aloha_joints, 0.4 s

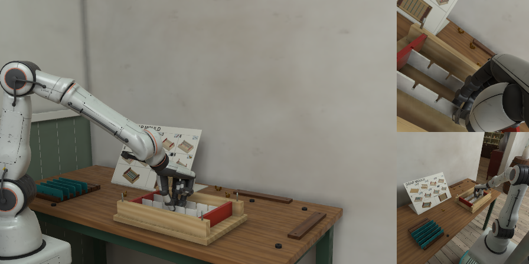R joints 53 3 123 42 46 -101, 460 -315 66, 8 1 -100, 100 -5 8, 0, tips 21 57 176, 34 75 178, 8 77 177, -14 61 80, -31 60 72. Torso joints 400. Base. Camera -674 -1200 558, 81 56 -16, 56 -83 -2
[0.934, 0.050, 2.140, 0.738, 0.807, -1.771, 0.00, 0.021, 0.057, 0.176, 0.034, 0.075, 0.178, 0.008, 0.077, 0.177, -0.014, 0.061, 0.080, -0.031, 0.060, 0.072, 0.400, 0.000, 0.000, 0.000]

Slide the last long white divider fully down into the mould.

[0.931, 0.054, 2.145, 0.749, 0.799, -1.777, 0.00, 0.028, 0.088, 0.163, 0.030, 0.059, 0.171, 0.008, 0.062, 0.170, -0.015, 0.061, 0.079, -0.030, 0.059, 0.073, 0.400, 0.000, 0.000, 0.000]
